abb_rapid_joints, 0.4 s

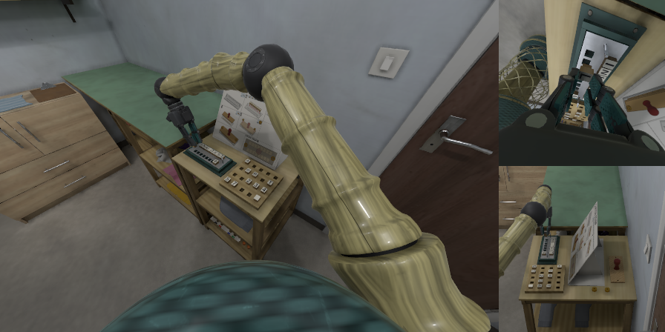R joints 113 -12 51 57 -42 -96 4, 774 195 98, -30 -31 -90, 74 -67 -1, 21. Torso joints 515. Head -5 46. Camera 131 -6 565, 70 -6 -71, -8 -100 0
MoveAbsJ [113.3,-12.2,50.7,56.8,-41.6,-96.1,4.3], vmax, fine, tool0;
g_MoveTo 21.1;
Set_torso [514.6];
Set_head [-4.8,45.5];

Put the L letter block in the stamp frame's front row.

MoveAbsJ [111.3,-13.2,49.9,55.4,-42.4,-94.8,4.3], vmax, fine, tool0;
g_MoveTo 11.4;
